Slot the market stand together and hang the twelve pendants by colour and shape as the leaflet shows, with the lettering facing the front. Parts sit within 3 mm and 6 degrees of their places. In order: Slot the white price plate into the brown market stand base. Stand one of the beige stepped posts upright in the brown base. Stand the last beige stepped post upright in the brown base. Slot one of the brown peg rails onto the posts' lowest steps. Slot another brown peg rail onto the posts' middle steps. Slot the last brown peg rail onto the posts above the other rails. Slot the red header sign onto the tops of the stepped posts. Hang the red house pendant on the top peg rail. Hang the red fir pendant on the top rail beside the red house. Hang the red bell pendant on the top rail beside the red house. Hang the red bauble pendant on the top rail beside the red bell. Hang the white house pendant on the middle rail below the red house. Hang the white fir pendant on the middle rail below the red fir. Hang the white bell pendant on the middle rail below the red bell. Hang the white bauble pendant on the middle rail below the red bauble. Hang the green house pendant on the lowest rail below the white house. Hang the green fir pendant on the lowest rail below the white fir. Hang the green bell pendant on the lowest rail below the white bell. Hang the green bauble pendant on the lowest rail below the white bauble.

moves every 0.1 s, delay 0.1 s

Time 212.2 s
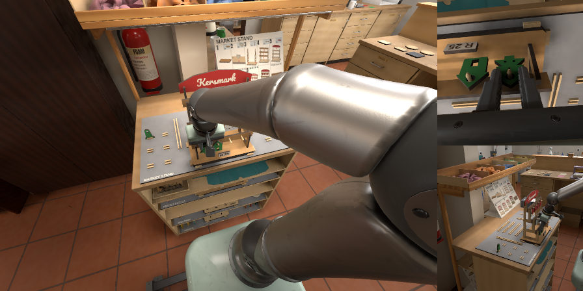C550 R489614344492596526404500472020e539520260

R500500500500500500508
hold
hold
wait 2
R503496490497500499500
R503493479494500498510e512502493
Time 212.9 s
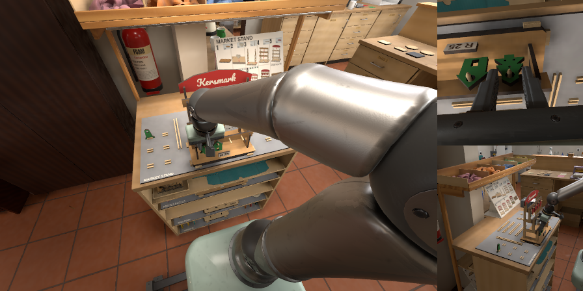C550 R489614344493596525404500472028e539520260

R492492475495500499500
R478495476496499499500
R464498482
R455501491
R450503500501500500500
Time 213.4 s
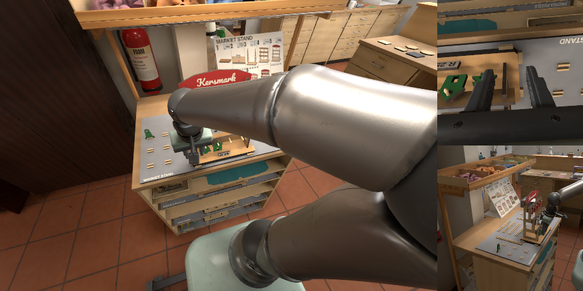C550 R478611332495598519404500471038e540521259

R451504506502500501500
R451505509502500501500
R452504513502500501500
R455504520502500501500
R459504527503500501500
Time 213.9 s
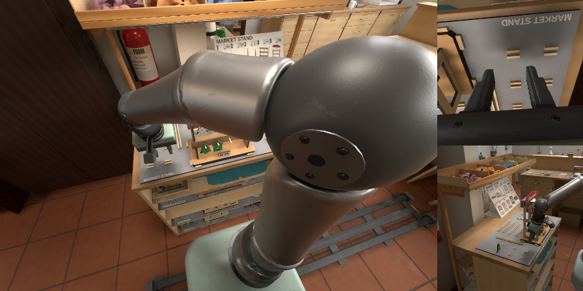C550 R451613337494597522404501472038e523520273

R465503535
R471502540502500501500
R474502543
R475502543502499501500
R476503542
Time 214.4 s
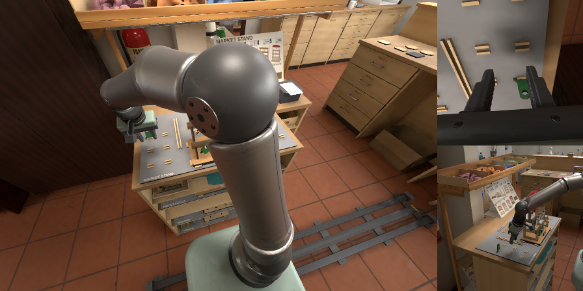C550 R433615357493597525404501472038e505526288

R478504538501500501500
R483508527
R490511516501500501500
R496507507
hold
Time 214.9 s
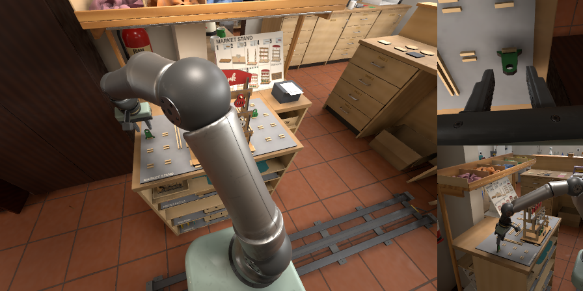C550 R424619372492596526404500472038e494534301

hold
hold
R500509503
R499517505
R499518506
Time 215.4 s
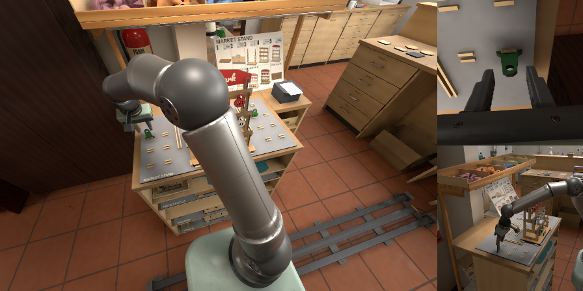C550 R424622373492596526404500471038e493534301

R499514504
R500508502
R500502501
hold
R499500500501500500462
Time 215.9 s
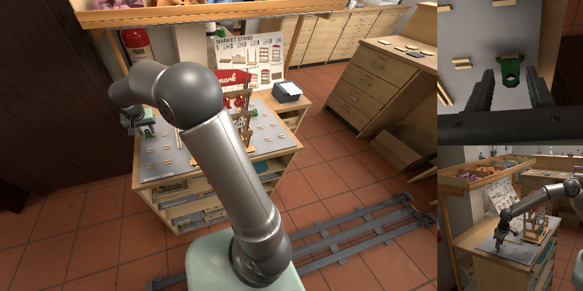C550 R423627375492596526404500472038e491536304

hold
R500500500
hold
hold
hold
R500489499
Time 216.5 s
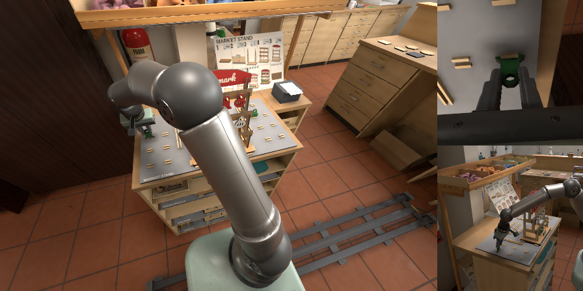C550 R423627375492596527404500472020e491536303

R501476496
R504465488
R508462478
R516470467
R524483460498501499500
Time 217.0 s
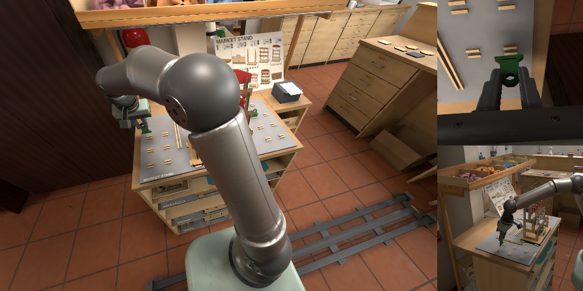C550 R426611368492596527404500471020e496531297

R528493457
R529499456498500499500
R531501456497500499500
R533502458497500499500
R538503464497500499500
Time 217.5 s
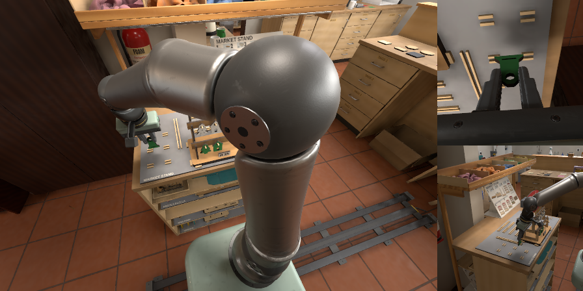C550 R442609344493597524404500472020e513522281

R544504472497500499500
R549505482497500499500
R552506490497500499500
R553506496497500499500
R553505500498500499500
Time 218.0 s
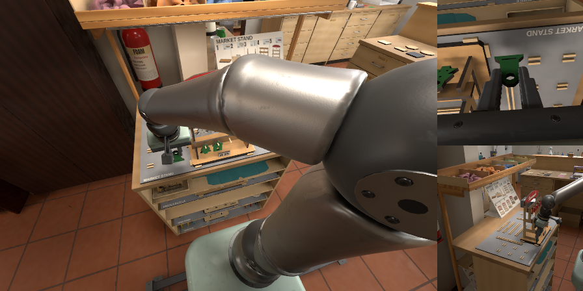C550 R468611333494598520404499472020e532520265

R552504506
R552504511e520503486
R551503514501500499500
R550502515
R549503516502500500500
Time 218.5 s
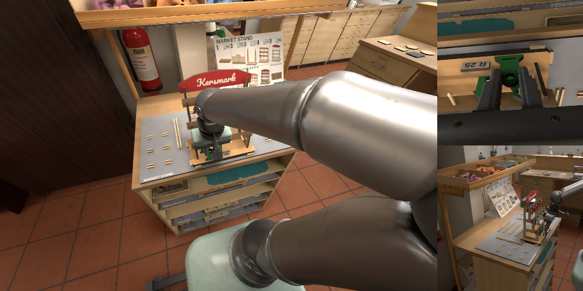C550 R497613338494598519404500471020e544521256

R545503516503500501500
R530501515505501501500
R514499513507501501500
R504499507
R501500502
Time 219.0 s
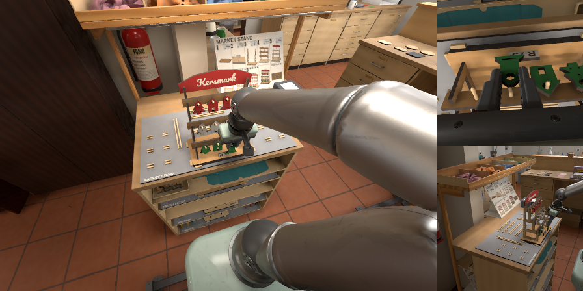C550 R514614345492596527404500472020e548523252

hold
hold
R498500505500500501500
R497500510
R497500512
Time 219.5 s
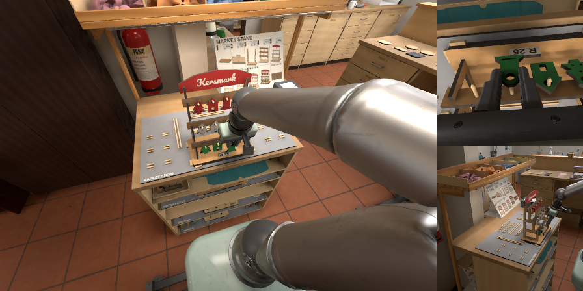C550 R513614347491596527404499472020e547522252

R497500511500500501500
R497500507
R498500504
hold
hold
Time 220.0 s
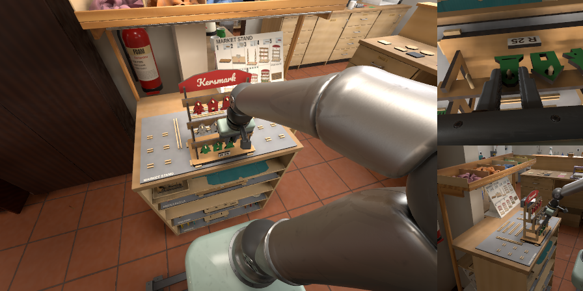C550 R512614351491596527404498472020e544521257

hold
R500500500500500500510
R500500500500500500508
hold
hold
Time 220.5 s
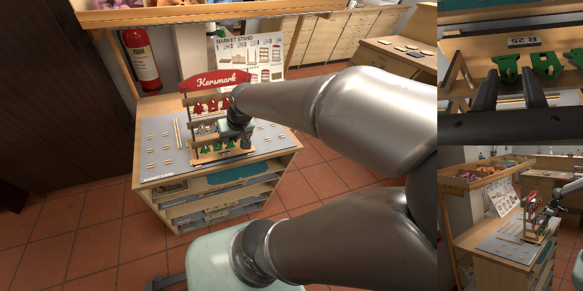C550 R512614351491596527404498472028e544521257

hold
hold
hold
R503496491497500498500
R508493482494500496510
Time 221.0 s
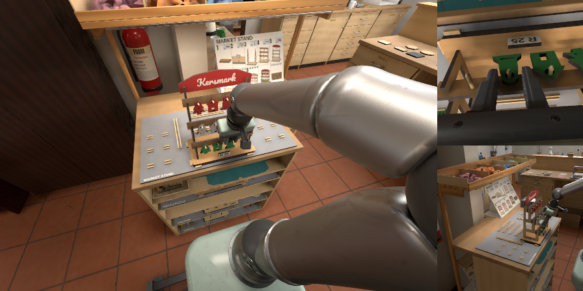C550 R512614350491596526404499472028e544521257

R520493483494500497500
R533494490495500499500
R543497501e509502495
R547500512e504500504
R547502520
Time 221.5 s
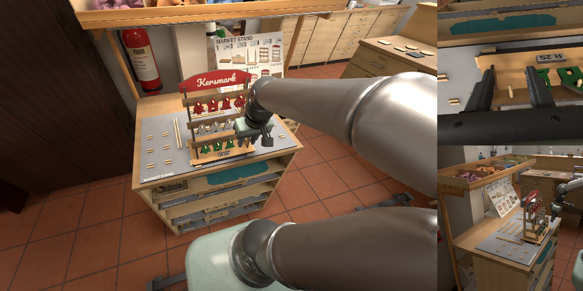C550 R529611346494598518404499472038e548523252

R545502525501500499500
R541503531503500500500
R536505537503500500500
R527505543503500500500
R518505548503500500500
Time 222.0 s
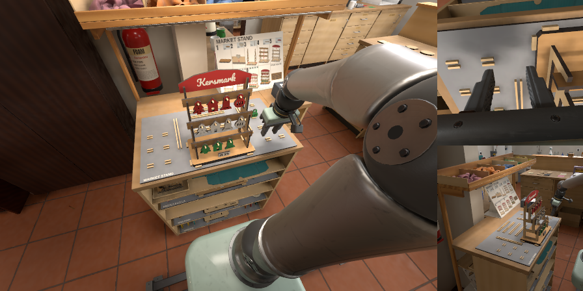C550 R552613365493597521404499471038e536520272

R506504551503500500500
R496503552
R489503552502500500500
R486503551
R486503549502500500500
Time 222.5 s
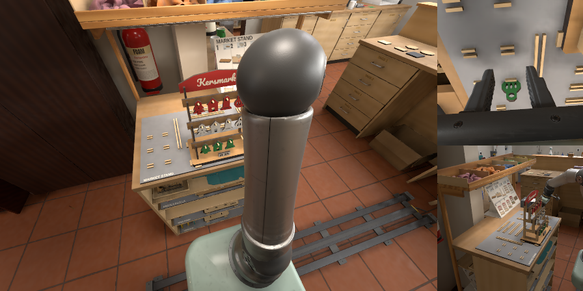C550 R551615390493597524404500471038e520525297

R487505545502501501500
R492509533
R497512520501500500500
R499508509
hold
